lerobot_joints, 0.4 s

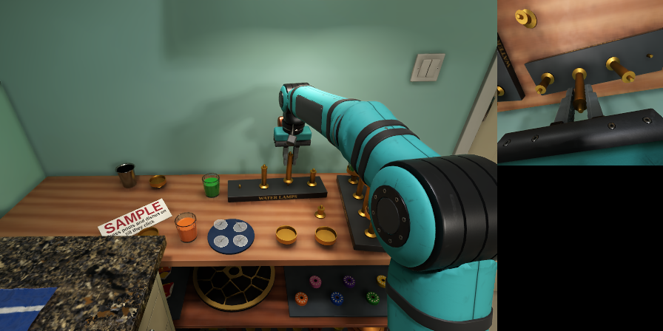R joints -4 16 83 0 75 5, 841 53 126, 9 0 -100, 2 100 0, 18. Base. Camera 46 242 609, 85 -5 -53, -8 -100 -2
{"j1.pos": -4.0, "j2.pos": 16.2, "j3.pos": 83.2, "j4.pos": -0.3, "j5.pos": 75.0, "j6.pos": 5.2, "grip.pos": 17, "forward.pos": 0.0, "left.pos": 0.0, "turn_left.pos": 0.0}

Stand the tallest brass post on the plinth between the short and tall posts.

{"j1.pos": -4.0, "j2.pos": 16.4, "j3.pos": 84.8, "j4.pos": -0.3, "j5.pos": 73.2, "j6.pos": 5.2, "grip.pos": 6, "forward.pos": 0.0, "left.pos": -0.1, "turn_left.pos": 0.0}
